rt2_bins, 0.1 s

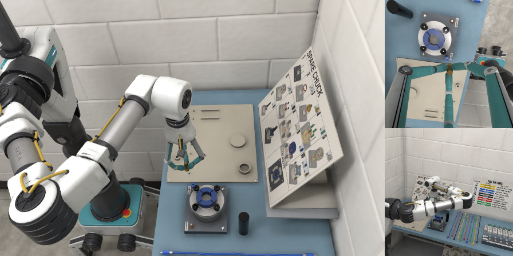R 462 -228 197, 0 0 -100, -93 38 0, 8, tips 0 -9 199, 10 6 199, -9 5 199. Base. Camera 591 -821 1073, -10 64 -76, 99 5 -9

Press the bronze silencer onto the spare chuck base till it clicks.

0 129 113 118 127 128 135 255 128 128 128 128 128 128 128 128 128 128 128 128
